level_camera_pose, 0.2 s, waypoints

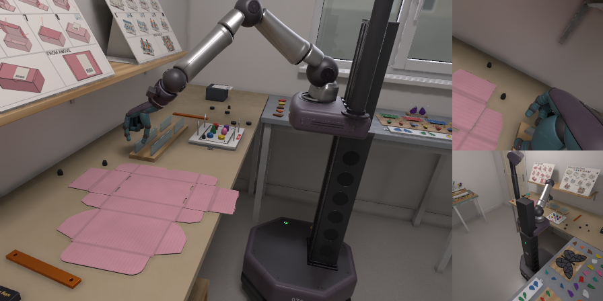R -272 430 984, -5 98 -20, -96 0 27, 25, tips 16 19 125, 15 74 126, 6 44 74, -10 40 66, -21 39 59. Base. Camera 1294, 3 42 91, 100 -7 0
R432608496495598480404500527025t500500500i500500500m500500500r500500500l500500500 B500500500

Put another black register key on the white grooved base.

R412617487489589455403500523025
